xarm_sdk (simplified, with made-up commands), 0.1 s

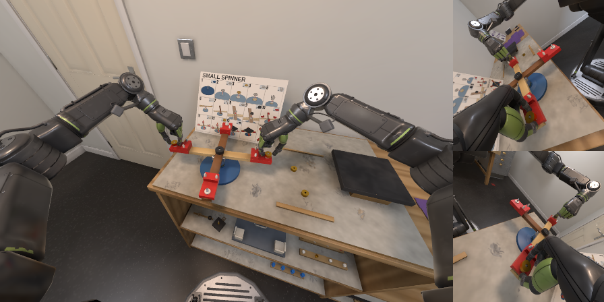R 500 -126 133, 0 0 -100, -12 99 0, 15, tips 15 26 124, 15 68 125, 6 43 74, -10 40 66, -21 39 59. L 537 227 136, 0 0 -100, 13 99 0, 12, tips 15 -27 124, 15 -63 125, 7 -45 62, -11 -44 56, -22 -42 51. Base. Head 3 44. Camera 106 5 511, 72 4 -69, 5 -100 0
right.set_servo_cartesian([499.8, -126.3, 132.6, 179.9, 0.0, -173.0])
right.set_gripper_position(130)
right.move_thumb(15.3, 25.7, 123.8)
right.move_index(15.2, 67.7, 125.2)
right.move_middle(6.2, 43.2, 74.0)
right.move_ring(-9.7, 40.4, 66.2)
right.move_little(-21.4, 39.3, 59.2)
left.set_servo_cartesian([536.9, 227.0, 135.6, 179.9, -0.3, 172.3])
left.set_gripper_position(106)
left.move_thumb(15.0, -27.0, 124.5)
left.move_index(15.3, -62.9, 125.0)
left.move_middle(6.5, -44.8, 62.3)
left.move_ring(-10.5, -43.5, 55.7)
left.move_little(-22.2, -42.2, 50.5)
base.move(0.0, 0.0, 0.0)
head.move(3.0, 43.5)

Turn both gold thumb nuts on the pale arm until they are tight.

right.set_servo_cartesian([500.0, -126.2, 132.5, 179.9, -0.1, -177.0])
right.set_gripper_position(96)
right.move_thumb(15.1, 27.9, 123.8)
right.move_index(15.1, 64.5, 125.2)
right.move_middle(6.1, 43.3, 74.2)
right.move_little(-21.1, 39.1, 58.7)
left.set_servo_cartesian([538.1, 228.2, 135.4, 179.9, -0.4, 185.8])
left.set_gripper_position(156)
left.move_thumb(15.0, -23.0, 124.5)
left.move_index(15.3, -67.9, 125.0)
left.move_middle(6.4, -44.3, 63.2)
left.move_ring(-10.3, -43.4, 56.0)
left.move_little(-21.6, -41.7, 50.9)
